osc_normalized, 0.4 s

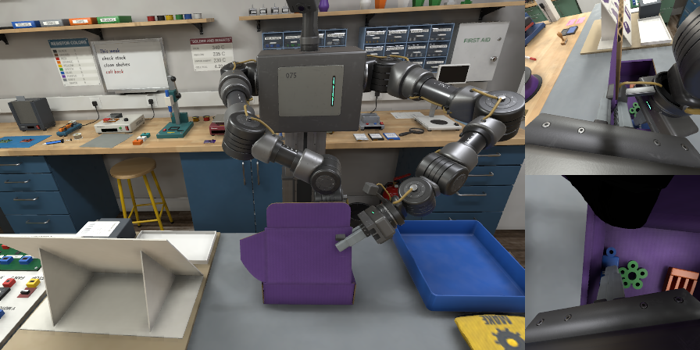R 542 54 38, 29 10 -95, 36 -93 1, 0. L 592 53 172, 17 -82 -55, -93 4 -36, 7. Base. Camera 1164 -74 673, -88 -9 -47, -7 100 -5

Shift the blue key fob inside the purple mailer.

[-0.002, -0.054, -0.071, 0.000, 0.000, 0.000, 1.00, 0.000, 0.000, 0.000, 0.000, 0.000, 0.000, 1.00, 0.000, 0.000, 0.000]
